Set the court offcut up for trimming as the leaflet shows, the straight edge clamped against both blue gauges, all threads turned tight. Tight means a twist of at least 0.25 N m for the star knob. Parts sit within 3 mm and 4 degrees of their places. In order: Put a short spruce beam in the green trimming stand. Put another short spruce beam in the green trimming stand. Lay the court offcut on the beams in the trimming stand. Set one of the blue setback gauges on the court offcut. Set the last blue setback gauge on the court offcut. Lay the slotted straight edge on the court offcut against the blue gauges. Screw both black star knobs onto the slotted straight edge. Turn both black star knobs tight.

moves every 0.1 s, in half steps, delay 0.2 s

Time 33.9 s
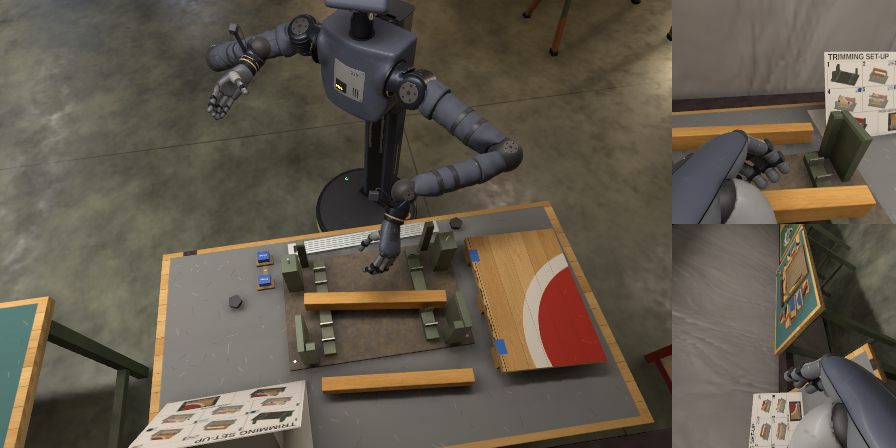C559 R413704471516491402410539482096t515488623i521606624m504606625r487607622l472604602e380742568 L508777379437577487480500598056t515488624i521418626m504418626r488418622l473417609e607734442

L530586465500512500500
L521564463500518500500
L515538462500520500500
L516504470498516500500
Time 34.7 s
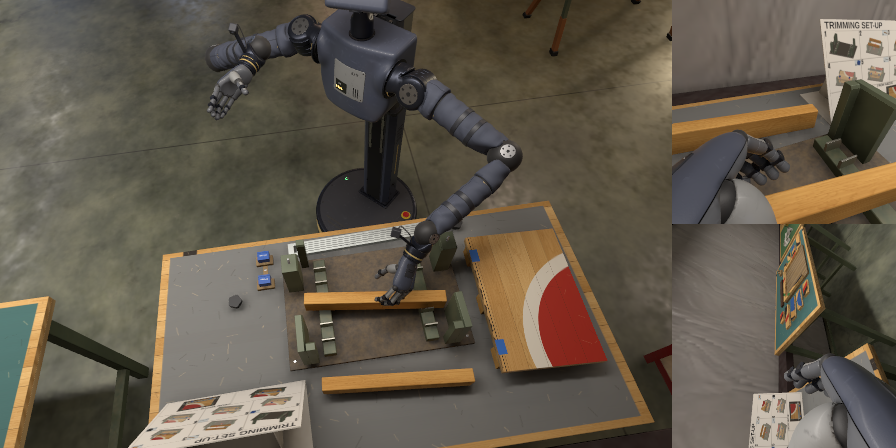C559 R413704471516491402410538482096t515488623i521606624m504606625r487607622l472604602e380742568 L518794367435576499499500600058t515490624i521417626m504417625r488416622l473414609e607735442

hold
L496516501
L492530502
L490540502
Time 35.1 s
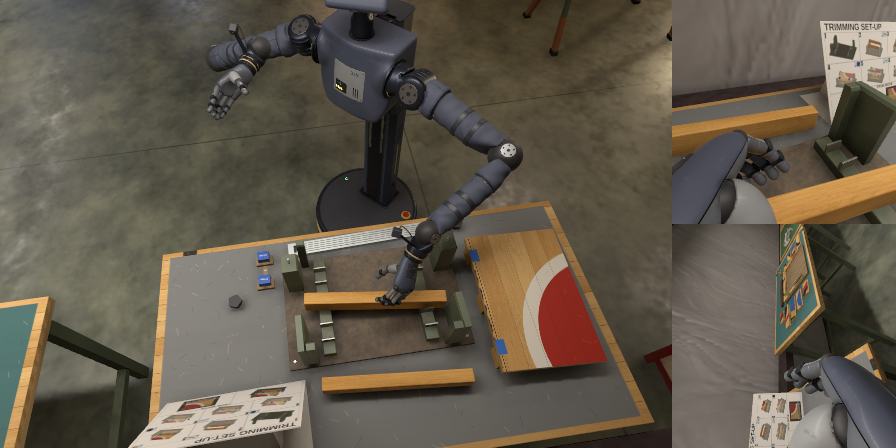C559 R413704471516491402410539482096t515488623i521606624m504606625r487607622l472604602e380742568 L517795367436576499499500600058t515490624i521417626m504417625r488416622l473414609e607736442

L490544500
L492540500
L494534499t500495500i500504500m500504500r500504500l500504500
L494528501t500487500i500512500m500512500r500512500l500511500
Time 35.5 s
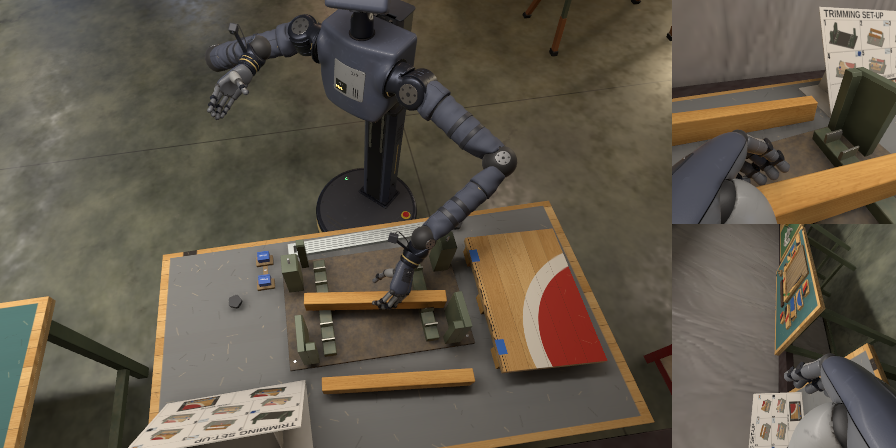C559 R413704471516491402410539482096t515488623i521606624m504606625r487607622l472604602e380742568 L515804367436576499499500600058t515490624i521417626m504417625r488416622l473414609e604743441

L494524501i500508500m500505500r500512500l500511500
L496516503t500489500i500497500m500498500r500504500l500496500
Lt500501500i500502500m500501500r500501499l500499500
Lt501494499i500508499m500506499r500502499l500498500
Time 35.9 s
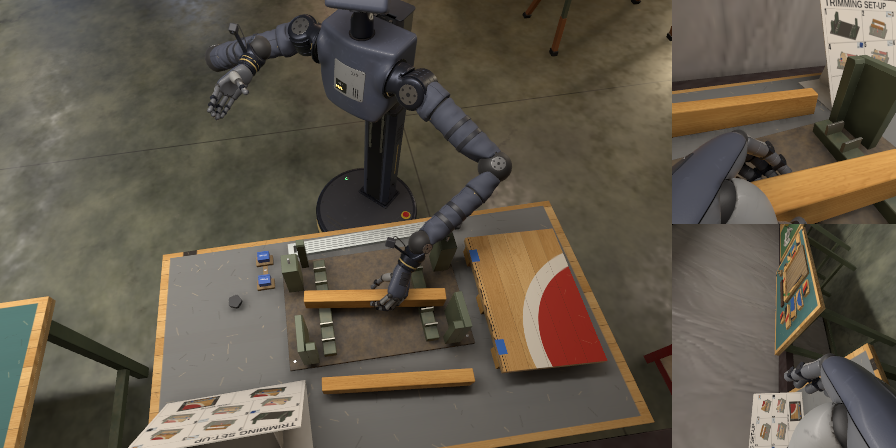C559 R413704471516491402410539482096t515488623i521606624m504606625r487607622l472604602e380742568 L514810367436577499499500600040t515478624i521424626m504422626r488426622l473422610e603747441

Lt502482495i500517497m500511498l500499500
Lt503469489i499520495m500512497r500504499l499500500
Lt503470489r500504499
Lt503469489i499519495m500510498l500499500
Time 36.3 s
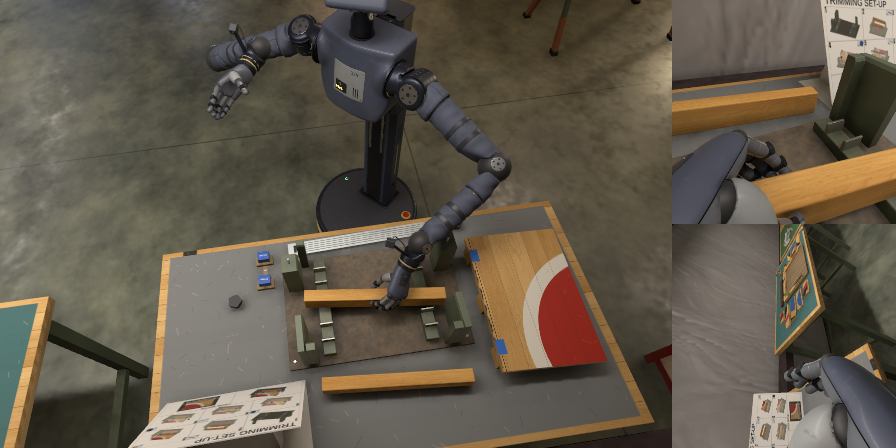C559 R413704471516491402410539482096t515488623i521606624m504606625r487607622l472604602e380742568 L514810367436577499499500600033t515475624i521428625m504427625r487427621l473419610e603747441

Lt503470489i500520495l501500500
hold
Lm501510497l500500499
hold
Ll499500500
Lt502470489l500503500
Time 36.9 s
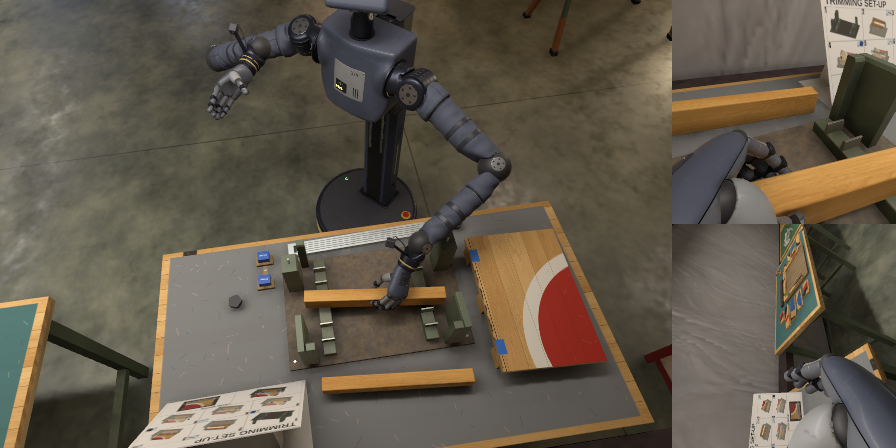C559 R413704471516491402410539482096t515488623i521606624m504606625r487607622l472604602e380742568 L514810367436577499499500600032t516475624i521428625m504428625r487427621l473419609e603747441

L500498500
hold
Ll500502500
hold
Ll500503500
L500486500
L500468500
L498454509500498500500l500502500
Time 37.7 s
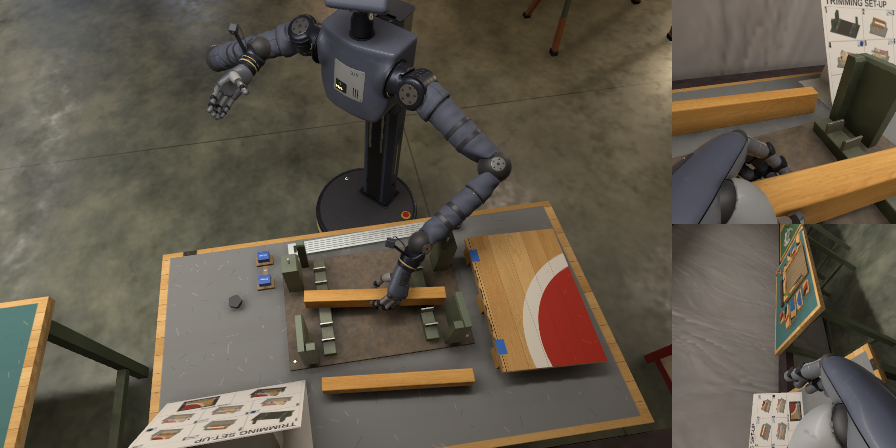C559 R413704471516491402410539482096t515488623i521606624m504606625r487607622l472604602e380742568 L514810367436577499499500600032t515475624i521428625m504428625r487427621l473424609e603747441

L497452525500492500500
L492466542500486500500
L489484555500482500500i499519495l500502500e512486508
L488494562500480500500
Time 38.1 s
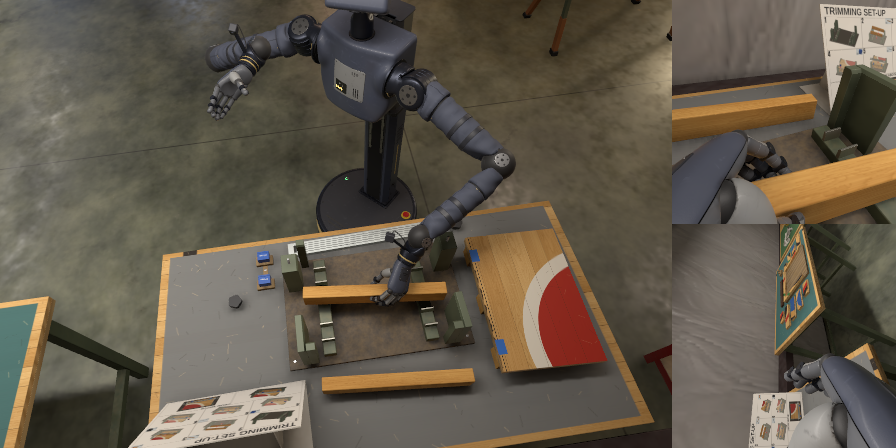C559 R413704471516491402410539482096t515488623i521606624m504606625r487607622l472604602e380742568 L514801370436577497494500600032t515475624i521428625m504428625r487427621l473426609e606742442

L488496562500478500500
L487498558500480500500
L490496549500484500500
L495496534500490500500
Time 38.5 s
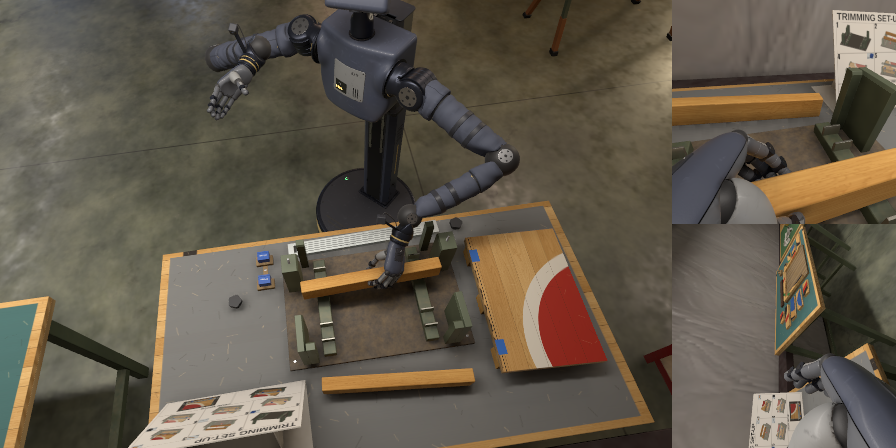C559 R413704471516491402410539482096t515488623i521606624m504606625r487607622l472604602e380742568 L511801383437577487479500598032t515475624i521428625m504428625r487427621l473427609e607743444

hold
hold
L500498500
hold
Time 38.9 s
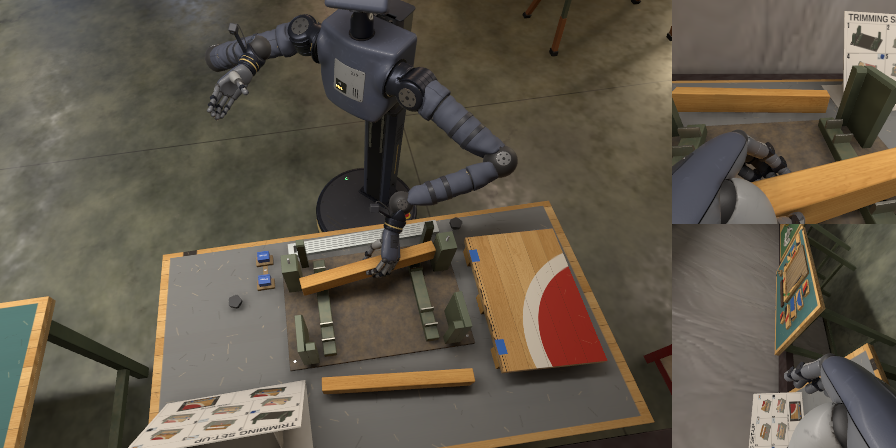C559 R413704471516491402410539482096t515488623i521606624m504606625r487607622l472604602e380742568 L510800388439577482473500596032t515475624i520428625m504428625r487427621l473427609e607745445

hold
hold
L501496504
hold
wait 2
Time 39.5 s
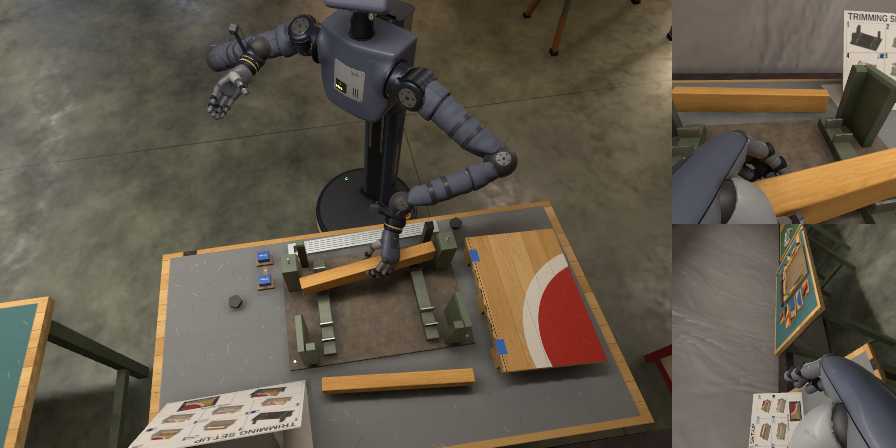C559 R413704471516491402410539482096t515488623i521606624m504606625r487607622l472604602e380742568 L510800389438577483473500596032t515475624i520428625m504428625r487427621l473427609e607745445

L501502496500500502500
L502508489501500504500
L502508487499500504500
L502506487499502504500
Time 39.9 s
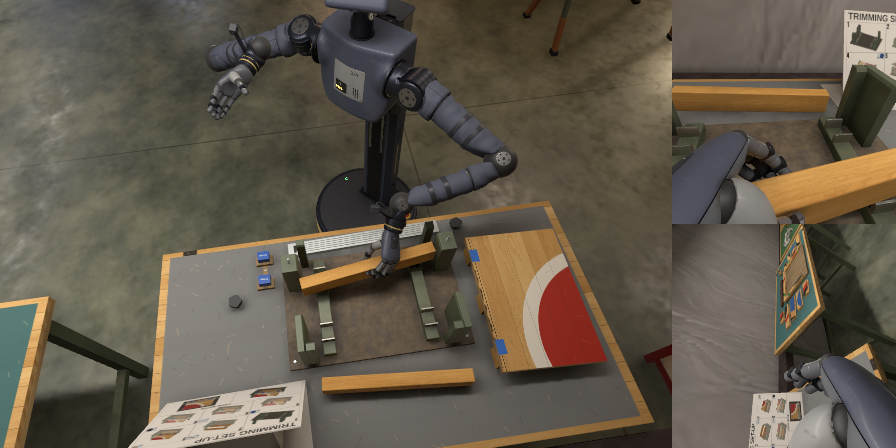C559 R413704471516491402410539482096t515488623i521606624m504606625r487607622l472604602e380742568 L510802387437576483473499596032t515475624i520428625m504428625r487427621l473427609e607745445

L505506495
L507504503
L507502507500502500500
L507500507
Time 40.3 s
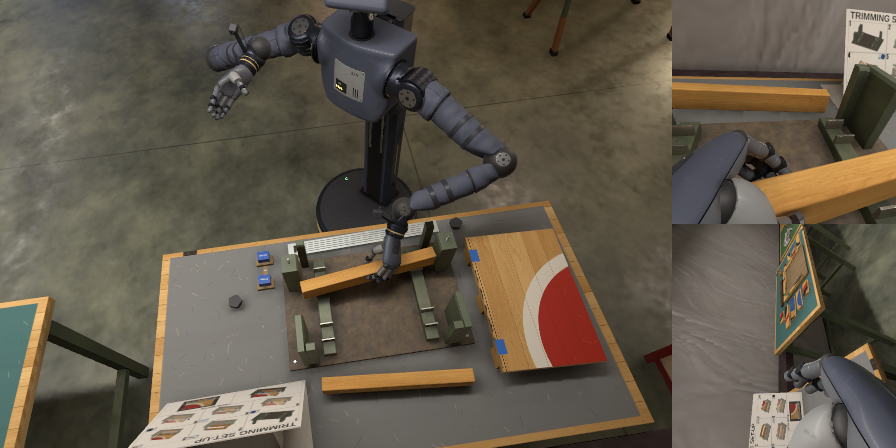C559 R413704471516491402410539482096t515488623i521606624m504606625r487607622l472604602e380742568 L511803386436575483474499597032t515475624i520428626m504428625r487427621l473427609e607746445

L506498509500504500500
L503498514500506502500
L500498518500508502500
L498498519500510500500
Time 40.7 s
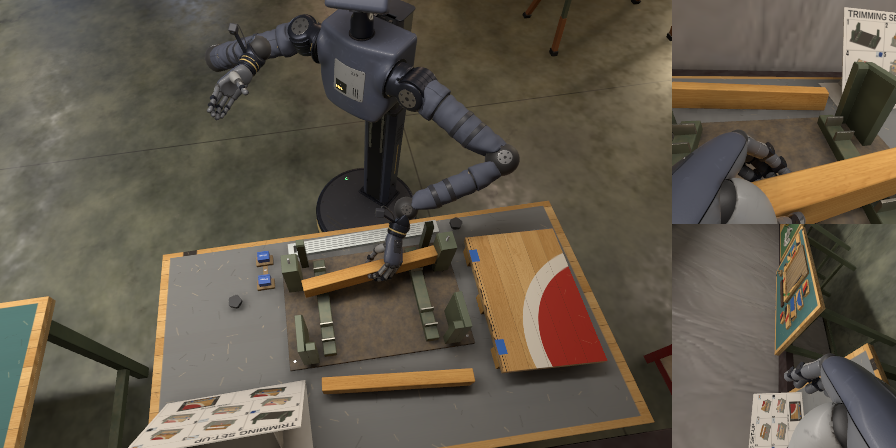C559 R413704471516491402410539482096t515488623i521606624m504606625r487607622l472604602e380742568 L511804388435575485477499597032t515475624i521428626m504428625r487428621l473428609e609743445

L498498519500510500500
L498498519500510500500
L497500517500508500500
L498502511500506500500
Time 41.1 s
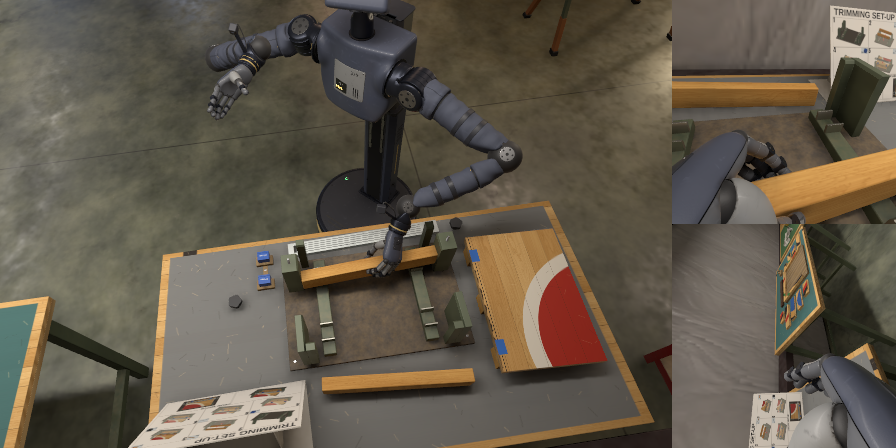C559 R413704471516491402410539482096t515488623i521606624m504606625r487607622l472604602e380742568 L511804392434575490484499599032t515475624i520428626m504428625r487428621l473428609e610740445

L499510506500504500500
L501518504
L500522502
L500520500
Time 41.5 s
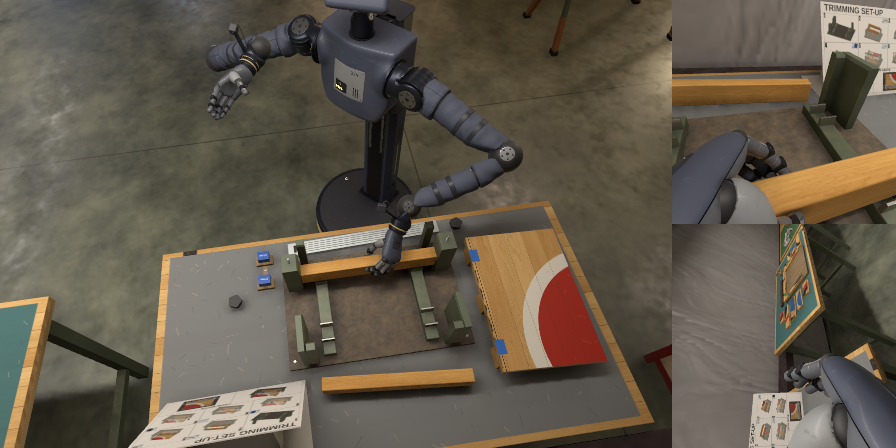C559 R413704471516491402410539482096t515488623i521606624m504606625r487607622l472604602e380742568 L510807394434575492487499599032t515475624i520428626m504428625r487427621l473428609e610741446

L500516500
L500512500r501503500l500502500
hold
hold
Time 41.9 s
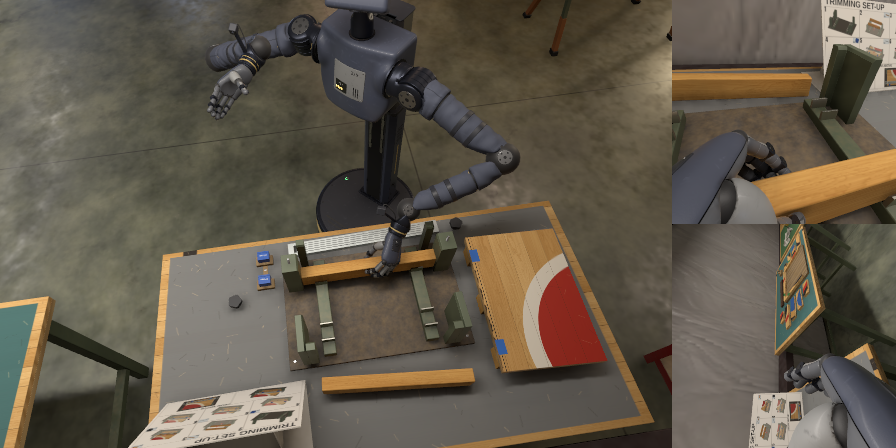C559 R413704472516491402410538482096t515488623i521606624m504606625r487607622l472604602e380742568 L510810394434575492487500599032t516475624i521429625m504428625r488428621l473428609e609745447

hold
L502510500t501476492i500514496m500507498r500502500
L502510500t500491498i500505499m500502499r500501500l500501500
Lt500501500i500499500m500499500r500499500l500499500
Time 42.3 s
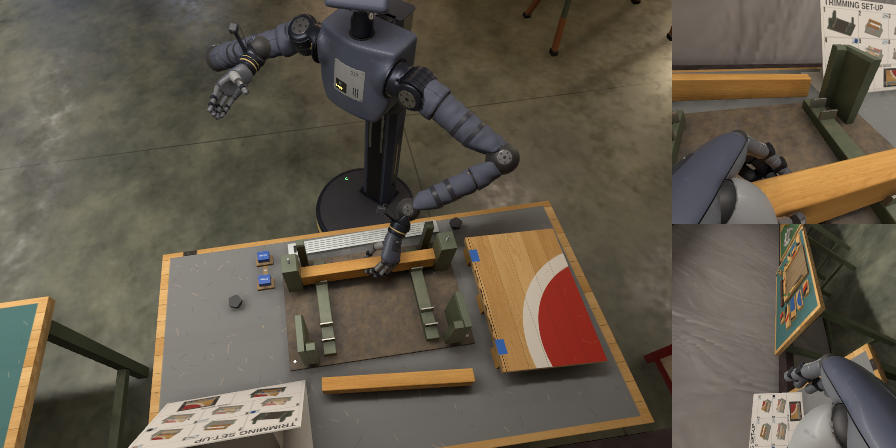C559 R413704472516491402410539482096t515488623i521606624m504606625r487607622l472604602e380742568 L510810394434574492488500599033t516476624i521429625m504429625r488428621l473429609e609745447

Lt500501500i499497500m500497500r500497500l500497500
Lt499502500i499496500m500496500r500496500l500495500
Lt499503500i500495500m500495500r500495500l500495500
Lt499513500i500489500m500489500r500489500l499488500
Li500492500m500492501r500492500l500489500
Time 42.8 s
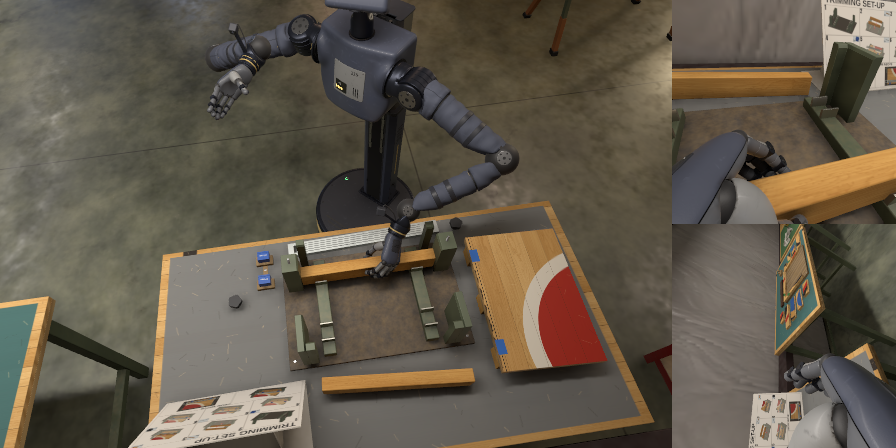C559 R413704471516491402410539482096t515488623i521606624m504606625r487607622l472604602e380742568 L510811394434575492487499599039t516479624i520426625m504425625r488425621l473425609e609746447

Lt500508500i500495500l500491499
Lt500502500m500499500l500494499
Lt500499500
hold
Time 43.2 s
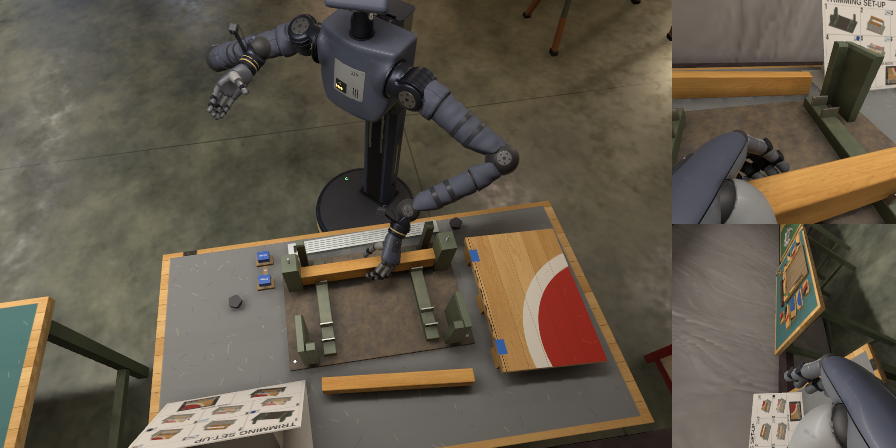C559 R413704471516491402410539482096t515488623i521606624m504606625r487607622l472604602e380742568 L510811394434575492487499599059t515491624i521417625m504416626r488416621l473413609e609746447

hold
Ll500501500
L500496500l500501501
L504480501l500502501
L508462500l500503501
L509452502l499501500
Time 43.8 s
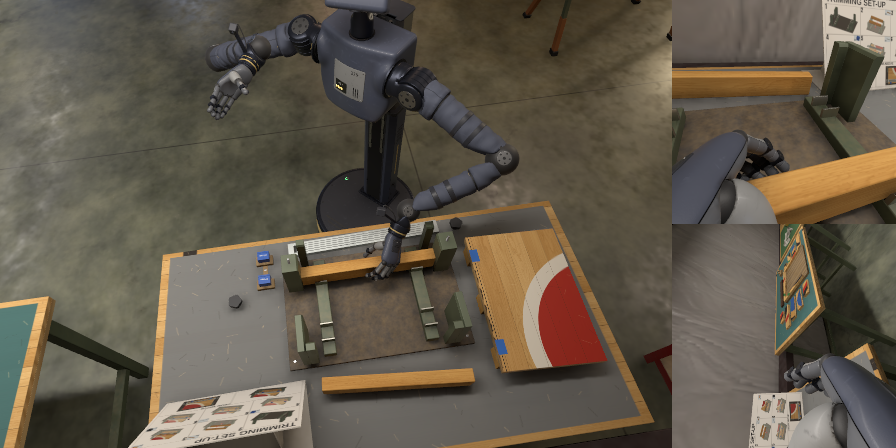C559 R413704471516491402410539482096t515488623i521606624m504606625r487607622l472604602e380742568 L510810394434575492487499599058t515490624i521417625m504417625r488416621l473410609e609744447

L506446501500504500500l499501500
L490450492500512502500l500502500
L468460482501520504500
L452472477501528504500
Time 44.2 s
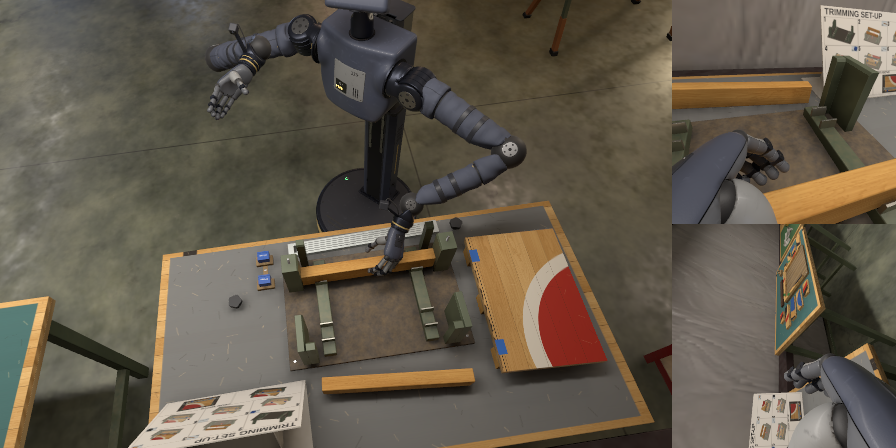C559 R413704471516491402410538482096t515488623i521606624m504606625r487607622l472604602e380742568 L512800394434575494489499599058t515490624i521417625m504417625r488416621l472412609e611732445

L444478477501534506500
L448470486501538506500
L459458500499536506500
L472450514499532506500
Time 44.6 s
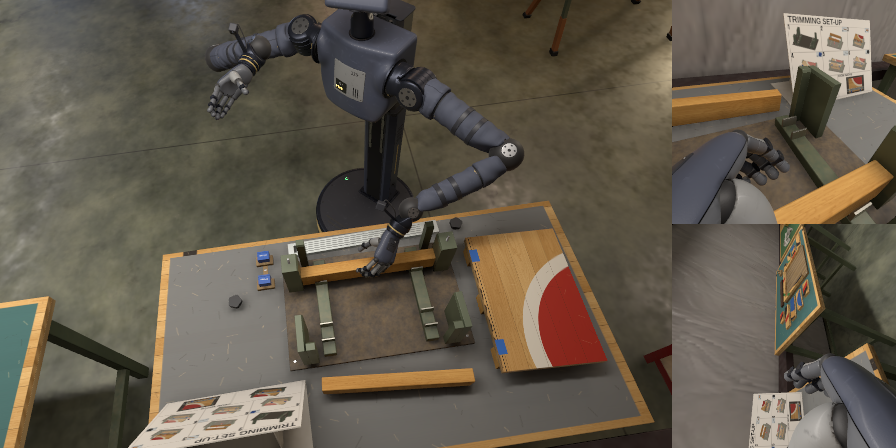C559 R413704471516491402410539482096t515488623i521606624m504606625r487607622l472604602e380742568 L501793390431572510512498599058t515490624i521417625m504417625r488416621l473415609e607739442

L486448529501530504500
L494444552501530504500
L501442573501530504500
L503444583501526504500
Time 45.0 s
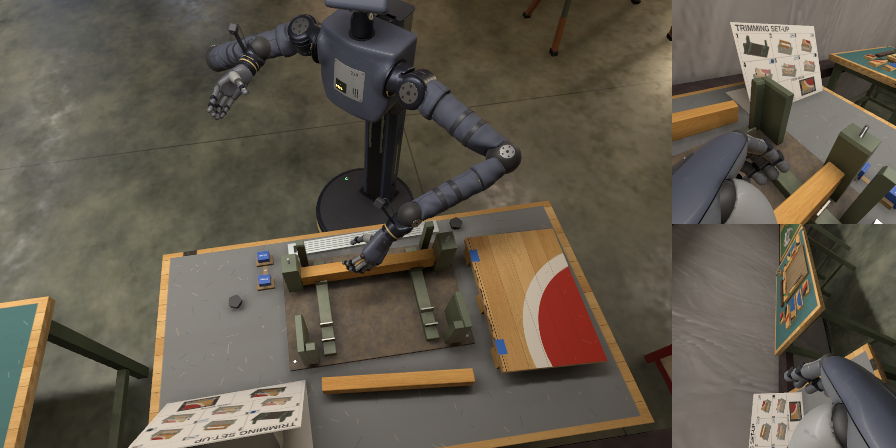C559 R413704471516491402410539482096t515488623i521606624m504606625r487607622l472604602e380742568 L496782395433569526535499593058t515490624i521417625m504417625r488416621l473415609e608733442

L505452583501520504500
L505466566500514502500
L505480544500508502500
L500492522502504502500
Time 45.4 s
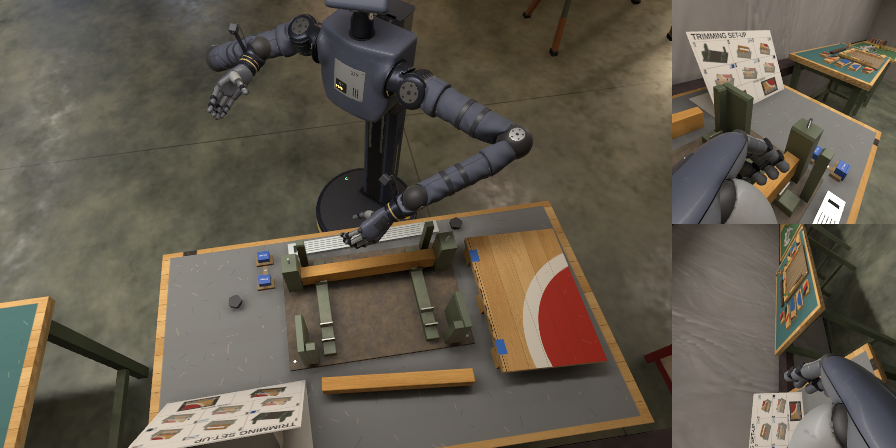C559 R413704471516491402410538482096t515488623i521606624m504606625r487607622l472604602e380742568 L497771412437568537551500586058t515490624i521417625m504417625r488416621l473415609e612720446

L499498506
hold
hold
B500500501
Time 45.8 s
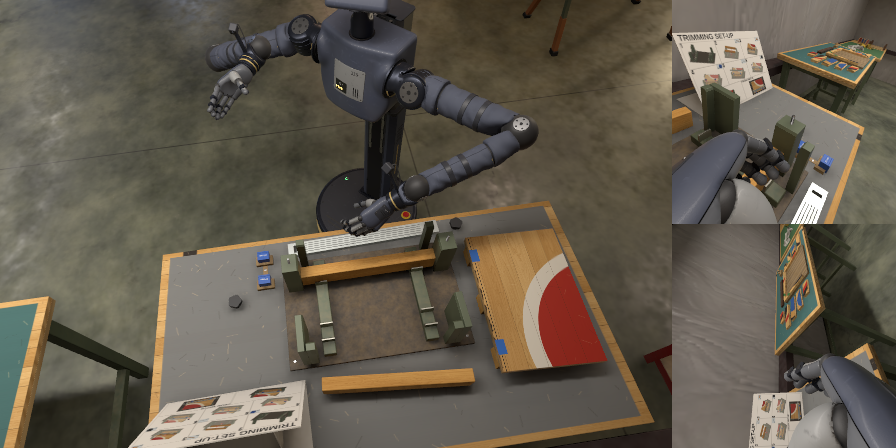C559 R413704471516491402410539482096t515488623i521606624m504606625r487607622l472604602e380742568 L497769416437567540553500585058t515490624i521417625m504417625r488416621l473415609e612717447

B500500505
B500500513
B500500523
L502500500 B499500533
